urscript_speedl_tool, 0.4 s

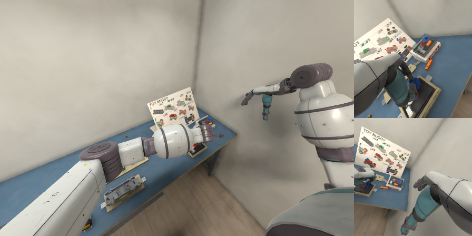R 423 376 528, 0 100 0, -33 0 94, 119, tips 21 -14 152, 30 130 154, 6 130 155. L 144 647 539, 0 100 7, 14 7 -99, 0, tips 24 -42 133, 27 -70 135, 9 -55 79. Base. Camera 708, 0 64 77, 100 0 0

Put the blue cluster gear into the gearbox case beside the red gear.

speedl(in_tool([0.000, 0.000, 0.000, 0.00, 0.00, 0.00]), a=5) # right
rq_move(0) # right
set_thumb([0.000, 0.000, 0.000]) # right
set_index([0.000, 0.000, 0.000]) # right
set_middle([0.000, 0.000, 0.000]) # right
speedl(in_tool([0.000, -0.001, 0.023, 0.00, 0.00, 0.00]), a=5) # left
rq_move(255) # left
set_thumb([0.000, 0.000, 0.000]) # left
set_index([0.000, 0.000, 0.000]) # left
set_middle([0.000, 0.000, 0.000]) # left
set_base([0.000, 0.000, 0.000])
